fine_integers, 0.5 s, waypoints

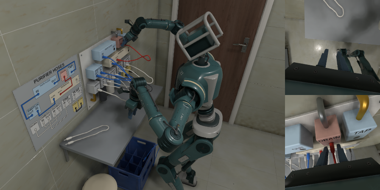R 588 -139 1227, 64 -2 -77, -2 -100 1, 28. L 301 355 1047, 20 -3 -98, -14 -99 0, 28. Base. Camera -77 1151 1763, 31 -77 -56, -93 -38 1
58789,-13861,122710,29379,-143,10576,2797,30145,35476,104650,31004,-2125,3105,2797,0,0,0

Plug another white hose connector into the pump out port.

53165,-15187,127181,29787,166,9614,2797,30119,35452,104662,31004,-2127,3112,2797,2,0,0
